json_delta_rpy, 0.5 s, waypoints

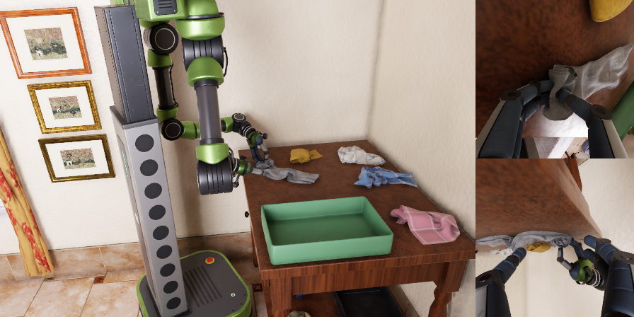R 318 -63 824, 69 46 -56, -55 84 0, 89, tips 0 -54 146, 12 52 147, -12 53 147. L 445 50 785, 12 -50 -86, 19 -83 52, 1, tips 0 9 142, 12 -9 144, -12 -9 144. Base. Camera -327 -1252 1542, 39 81 -43, 89 -46 -5

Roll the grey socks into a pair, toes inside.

{"right": {"thumb": {"thumb_x": 0.0, "thumb_y": 0.3, "thumb_z": -0.1}, "index": {"index_x": 0.0, "index_y": 0.1, "index_z": -0.3}, "middle": {"middle_x": 0.0, "middle_y": 0.1, "middle_z": -0.3}}, "left": {"position": {"x": 2.0, "y": -8.8, "z": 14.0}, "rotation": {"roll": 16.1, "pitch": 4.1, "yaw": 1.0}, "grip": 0.00, "thumb": {"thumb_x": 0.0, "thumb_y": -22.6, "thumb_z": -13.8}, "index": {"index_x": 0.0, "index_y": 19.4, "index_z": -9.8}, "middle": {"middle_x": 0.0, "middle_y": 18.8, "middle_z": -9.8}}}
